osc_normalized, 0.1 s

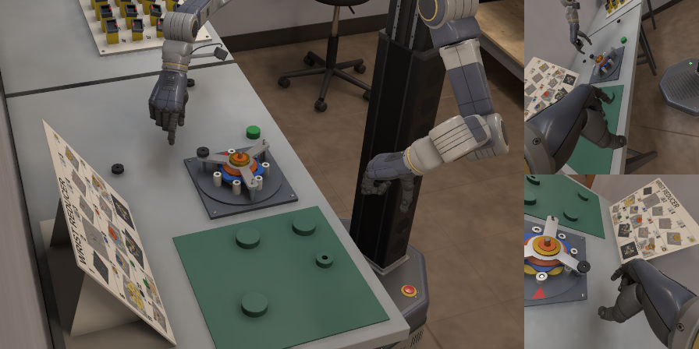R 550 -132 96, 0 0 -100, 78 63 0, 40, tips 15 9 124, 15 84 125, 6 44 74, -10 40 66, -21 39 60. L 375 356 132, 0 0 -100, -26 97 0, 50, tips 15 -2 125, 15 -90 125, 6 -44 74, -10 -41 66, -21 -39 60. Base. Camera 1349 1070 1125, -52 -58 -63, -77 64 4

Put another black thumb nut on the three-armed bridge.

[0.140, -0.065, -0.042, -0.001, 0.007, -0.030, 0.18, 0.000, 0.000, 0.000, 0.000, 0.000, 0.000, 0.000, 0.000, 0.000, 0.000, 0.000, 0.000, 0.000, 0.000, 0.000, 0.000, 0.000, 0.000, 0.000, 0.000, 0.000, -0.04, 0.000, 0.000, 0.000, 0.000, 0.000, 0.000, 0.000, 0.000, 0.000, 0.000, 0.000, 0.000, 0.000, 0.000, 0.000, 0.000, 0.000, 0.000]
